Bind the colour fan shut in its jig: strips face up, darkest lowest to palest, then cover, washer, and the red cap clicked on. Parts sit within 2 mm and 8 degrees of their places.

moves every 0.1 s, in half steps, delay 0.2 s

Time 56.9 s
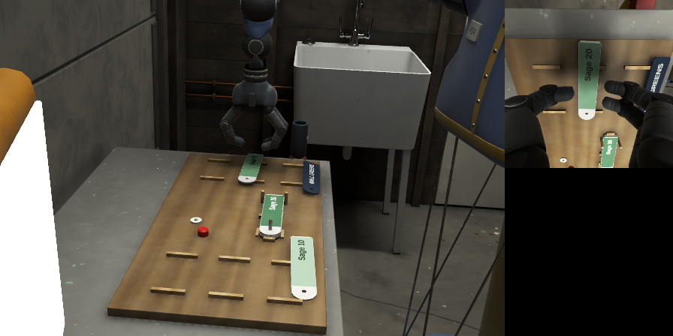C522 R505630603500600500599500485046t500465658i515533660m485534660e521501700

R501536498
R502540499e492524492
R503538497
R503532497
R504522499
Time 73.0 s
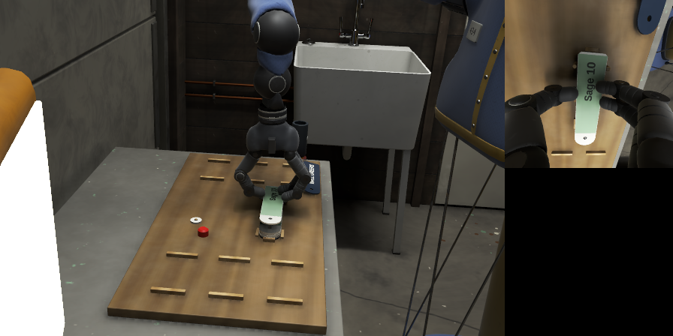C522 R516637543505600500600495492030t500472659i515519658m485529661e502501638

hold
hold
hold
R502498499
Rt500504498m500492496
Rt500501500m500497499
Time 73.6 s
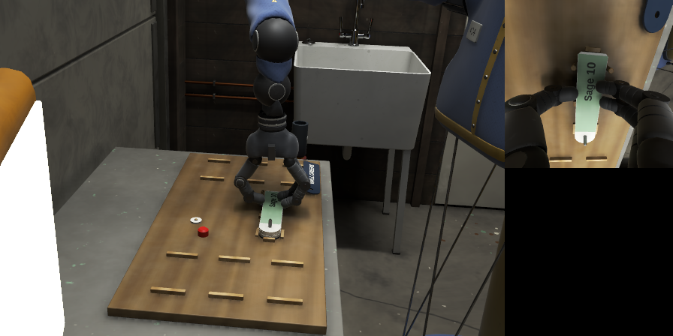C522 R516640543505600500600495492030t500472659i515519658m485529661e501504637

Rt500499500i500501500m500501500
Rt500498500i500502500m500503500
Rt500496500i500504500m500504500
Rt500494500i500511501m500506500
Rt500496499m500502499
Ri500508501
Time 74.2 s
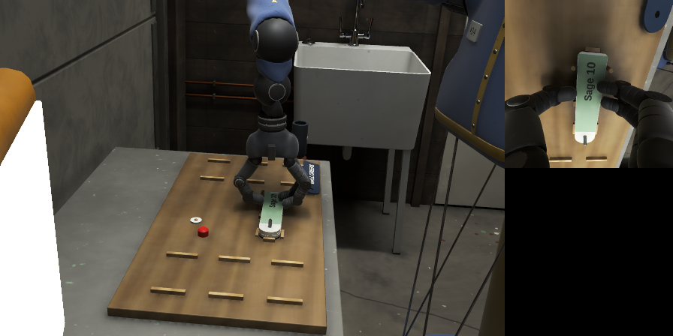C522 R516640543505600500600495492036t500468659i515522658m485532661e501504637

R502496499i500504501
R502480499
R502464499i500502501
R502460499
R504464501
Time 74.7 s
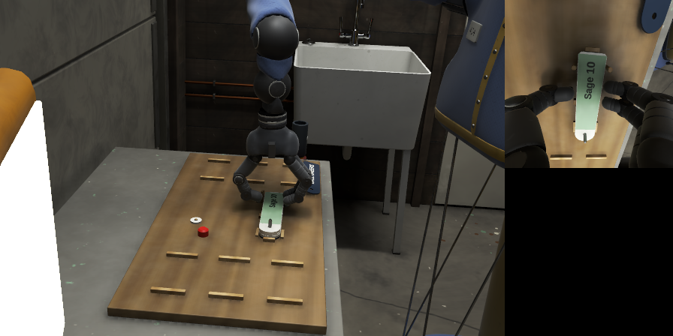C522 R516637543505600500600495492045t500465658i515532660m485533660e501503638

R508472515e505480520
R520480534e507480537
R537490564499502502500
R547496587501504502500
R554498600501504502500
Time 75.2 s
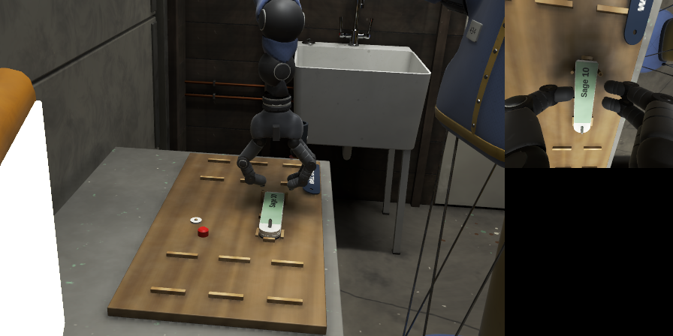C522 R520630551505600499600495492045t500465658i515533660m485533660e504496646

R554498600501504502500e518498588
R554498600501504502500e522496589
R552496597501504502500e525498590
R549496588501504502500e526500586
R542494576
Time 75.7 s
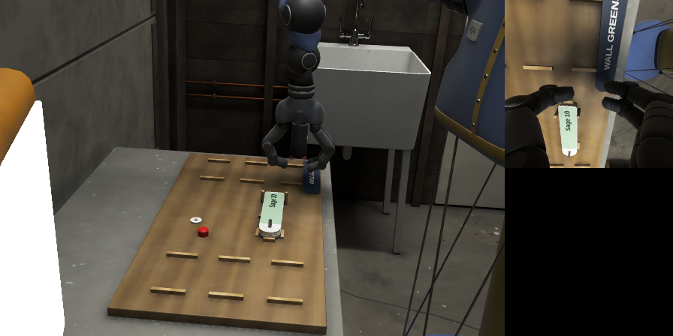C522 R533630575502600499599498488045t500465658i515533660m485533660e507495665

R534494559502502501500
R527496545502502501500
R519498530502502501500
R510498517
R506498508
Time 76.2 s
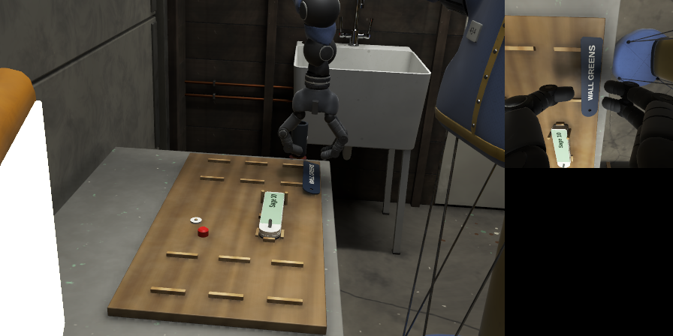C522 R542630593500600499599500486045t500465658i515533660m485533660e514496684

hold
hold
hold
hold
R505510497502498507500
R507526498503496513500
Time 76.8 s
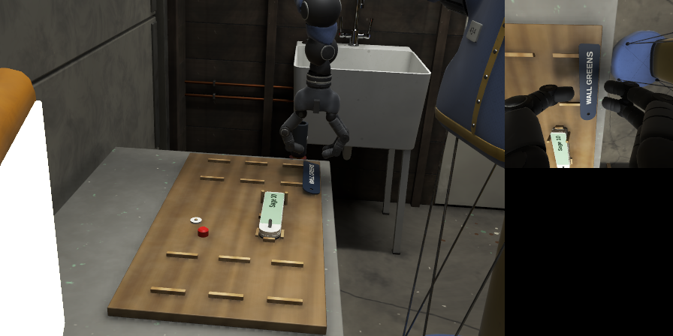C522 R543630594500600500599500485045t500465658i515533660m485533660e515496685

R507540498501494513500e483530472
R504544499501496511500
R504542501
R502534499
R502522499
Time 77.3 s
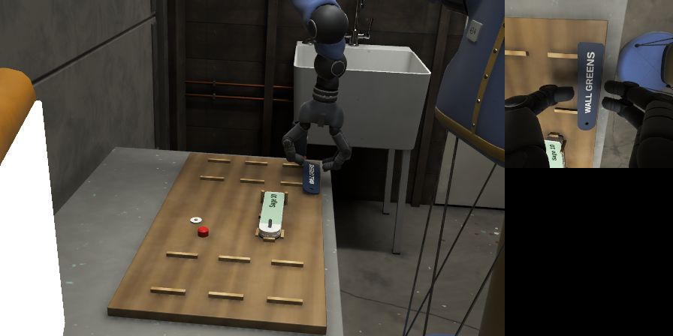C522 R544639594492600501599509489046t500465658i515533660m485533660e510501678

R502512499
R502506499
hold
hold
Rt500502501i500496500m500496500
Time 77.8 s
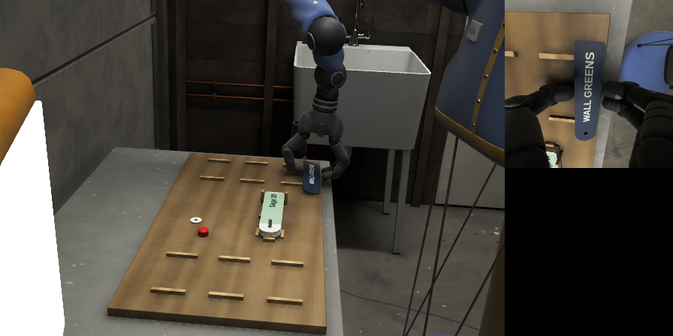C522 R543644594491600501599509489045t500465658i515533660m485533660e509507676

Rt500510501i500490500m500489500
Rt500506500i500495500m500495500
Rt500501500i500495500m500499500
Rt500501498i500498498m500498498
Rt500503498i500497498m500497498
R502498499m500498499
Rt500504499i500497499m500497500
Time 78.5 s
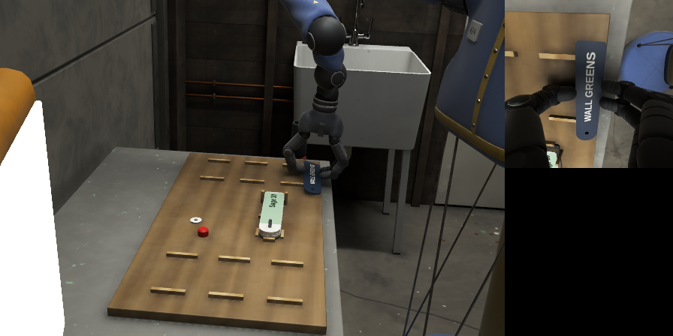C522 R543644594491600501599509489037t500469659i515528660m485528660e509507677

Ri500496499
Rt500505499m500496499
Rt500506498i500495498m500495498
R502496499
R502488499t500506498i500494498m500494498
R502476499
R502454499
R502436494e515446512
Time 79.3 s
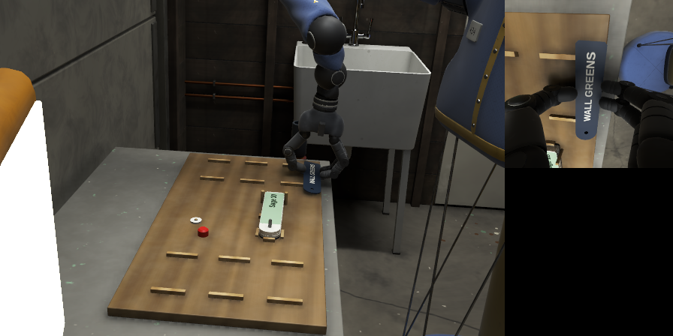C522 R544643594491600501599509489035t500470658i515528660m485528660e509506677

R497442479t500503499i500497499m500497499e509448496
R493462459501500498500e499468479
R482482427500498494500e487488447
R478492399500498492500e476496427
R475500386498500491500e475508415
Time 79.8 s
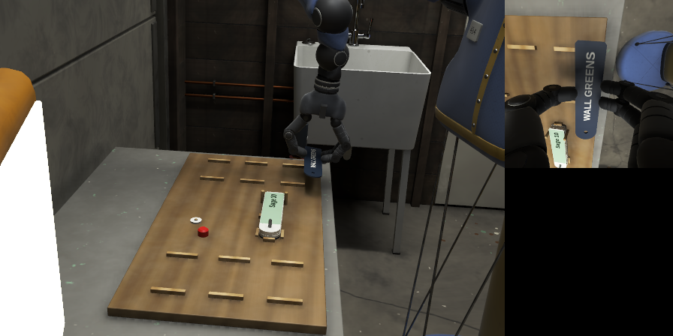C522 R543631590491600501599509489035t500470659i515527660m485527660e511495674

R477500384498500491500e479510418
R478496390498500491500e484508423
R479498395498500491500
R480500405498500493500
R483504417497500495500
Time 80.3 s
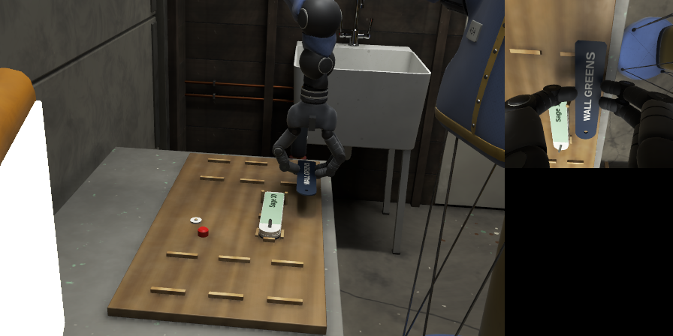C522 R536630562500600501599500489035t500470659i515527660m485527660e504495650

R487506432497500495500
R489508447e495514464
R493506463499500498500
R499502475
R500500485
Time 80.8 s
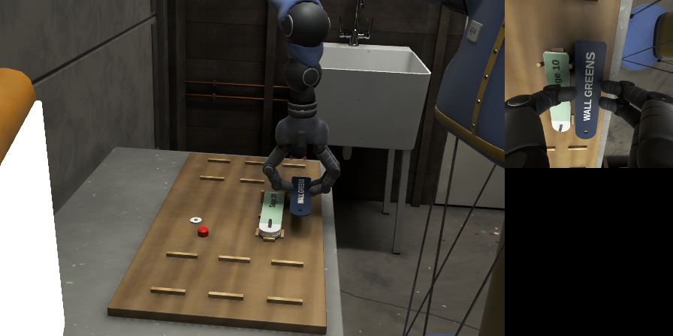C522 R531632541506600500599494490035t500470659i515527660m485527660e502499634

hold
hold
hold
hold
hold
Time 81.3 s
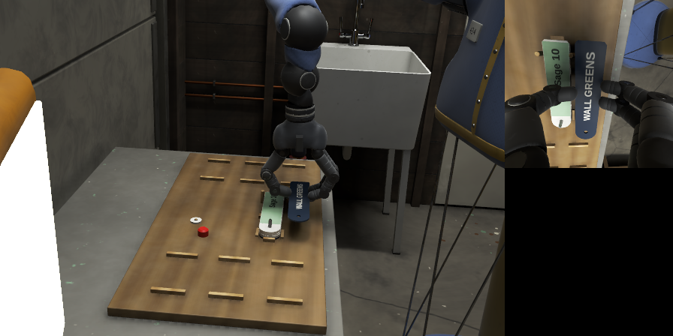C522 R530633538507600499599493490035t500470659i515527660m485527660e502500632

hold
R490498499
R477498500499500502500
R464500503501500504500
R455500504500500506500
R458500503
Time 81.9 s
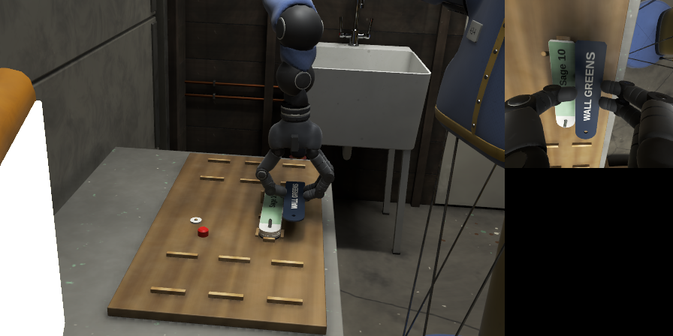C522 R527633538506600499599494490035t500470659i515527660m485527660e502500633

R466500501501500504500e501496504
R477502500e501496498
R485500500
R494502500499502502500
R498504499
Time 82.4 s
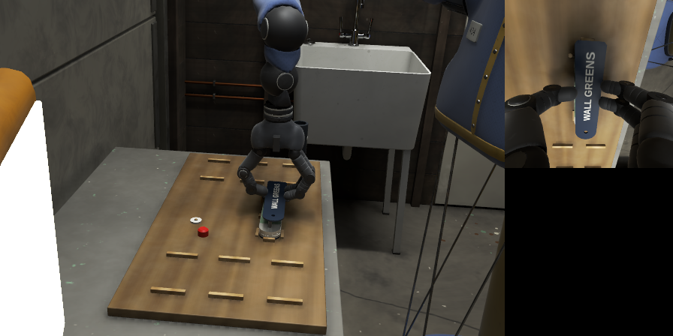C522 R517634539503600500599497490035t500470659i515527660m485527660e502499634

R502504499
R502506499
R502514499
R502520499
R502518499
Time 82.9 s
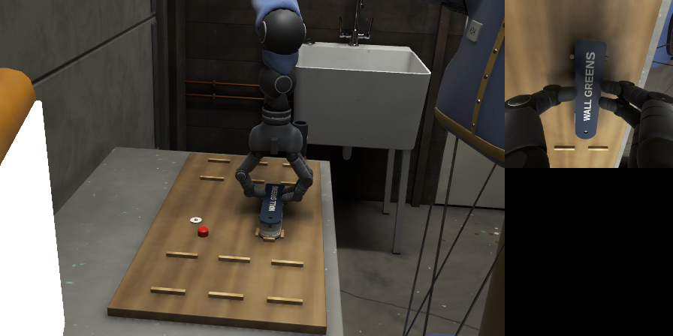C522 R516636539502600499599498489035t500470659i515527660m485527660e502501634

R502512499
R502506499
R502500499
hold
hold
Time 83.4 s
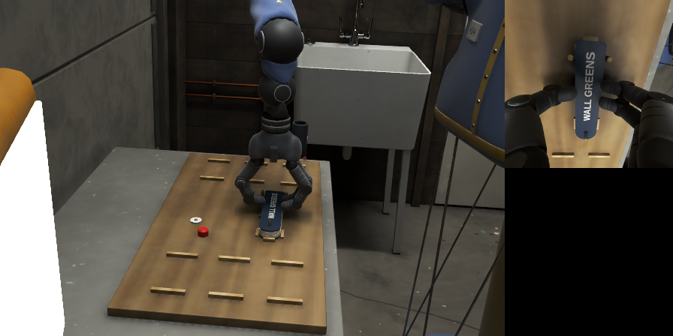C522 R516640539502600499599498489035t500470659i515527660m485527660e501503633

Rt500501499i500498499m500499499
Rt500499500i500499500m500499500
Rt500498500i500502500m500502500
Rt500497500i500504500m500503500
Rt500497500m500504500
Ri500503500
Rm500502500
hold
R502488499
R502472499t500501500
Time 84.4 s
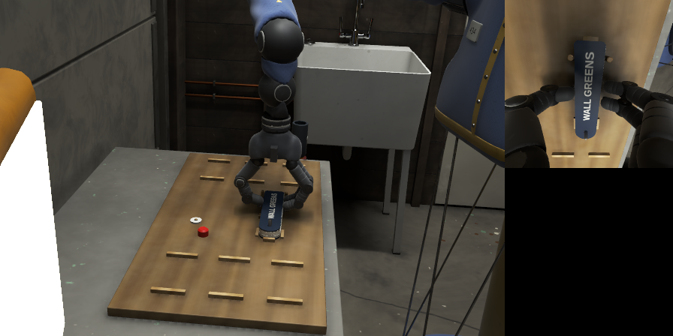C522 R516640539502600499599498489043t500466659i515531660m485531660e501503633

R502462499t500507500i500495500m500495500
R502464499
R493474496i500495500m500495500e504480499
R475484491t500503500i500495500m500495500
R450492484i500496500m500496500
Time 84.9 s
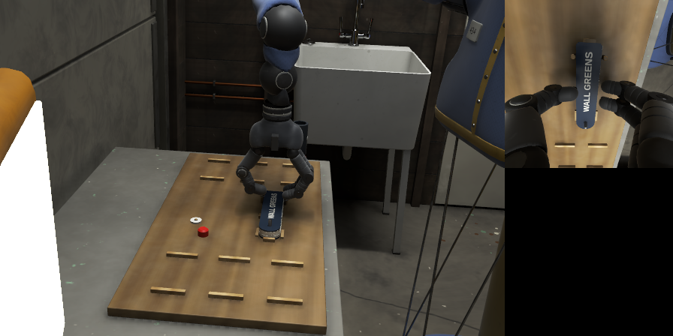C522 R516633539502600499599498489033t500472659i515527660m485528660e502499635

R421498477502500501500t500502500m500497500
R402498471501500502500t500499499i500498499m500499499
R399498468t500504498i500495498m500495498e500502471
R406496472t500500499i500499499m500499499
R418496474499498504500t500504499i500497499m500497499
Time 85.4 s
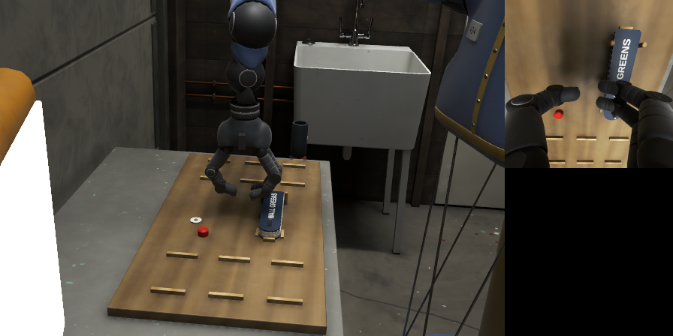C522 R497632534502600500599498489026t500474658i515523660m485523660e502498631

R433498480t500500501i500502501m500502501
R446498483
R462496488
R475496491
R489496495
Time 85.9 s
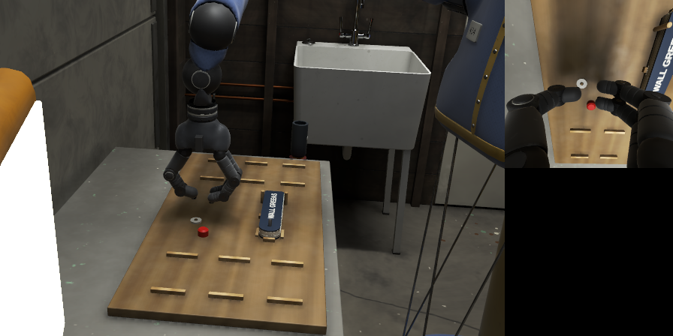C522 R477631529501600500599499490023t500476658i515522660m485522660e502499624

R497498497
hold
hold
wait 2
R501510498
R501524498
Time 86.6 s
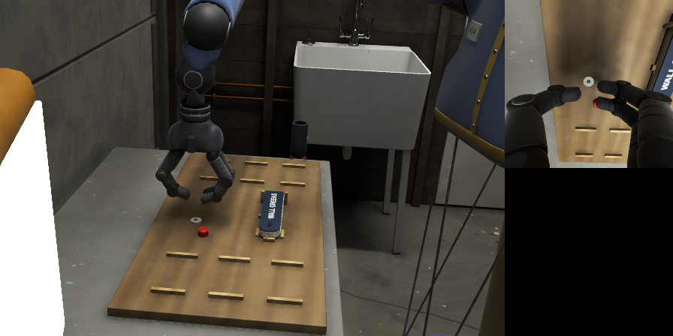C522 R475631528501600500599499490024t500476658i515522660m485523660e502500623

R501536498e496524484
R501540498
R502538499
R502532499
R502520499499500502500
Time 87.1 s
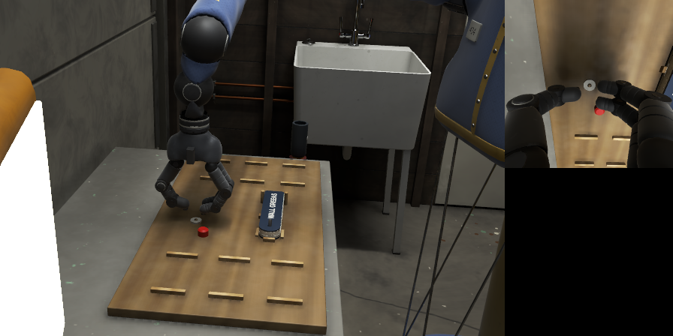C522 R474639528501600500599499490024t500476658i515522660m485523660e501503621

R502514499
hold
hold
Rt500504500i500496500m500496500
R502498499t500505500i500495500
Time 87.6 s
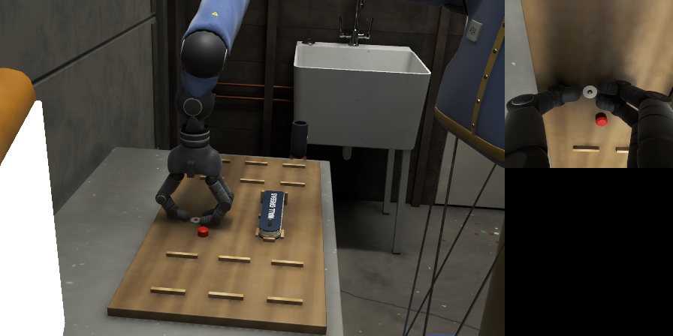C522 R474645528500600500599500490024t500476658i515522660m485523660e501508620

Rm500495500
Rt500503500i500495500m500495500
Rt500503500i500495500m500496500
Rt500498500i500500501m500501500
Rt500501498i500498498m500499499
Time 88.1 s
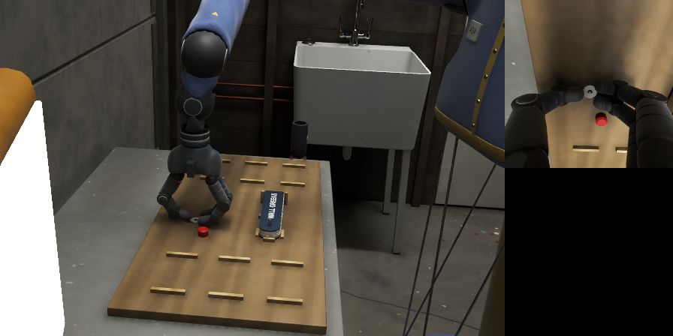C522 R474645528500600500599500490014t500481658i515517660m485517660e501508620

Rt500503498i500496498m500497499
Rt500504499m500496499
Rt500504499
Rt500505498i500496499m500496499
R502496499i500495498m500495498
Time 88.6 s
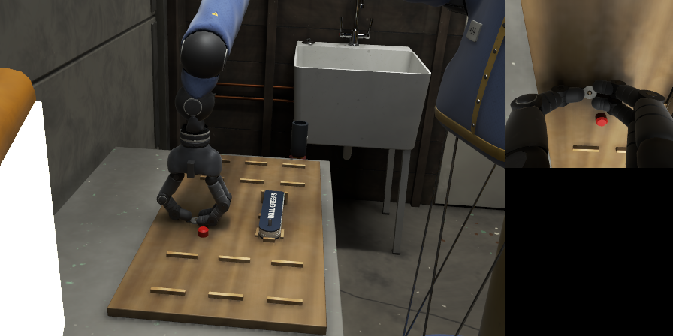C522 R474645528500600500599500490011t500482658i515515659m485515659e501508620

R502488499t500506497
R502476499
R502454499t500507496i500494497m500494497
R505440497
R520450487t500508496
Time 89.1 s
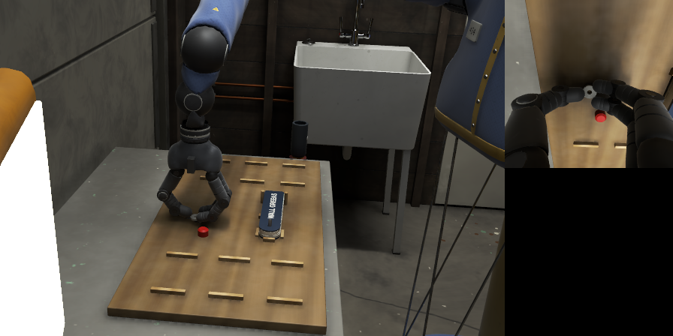C522 R474641528500600500599500490011t500482658i515515660m485515660e501506621

R544472475e505482483
R576490456
R599496442t500507496
R603498441
R593498448
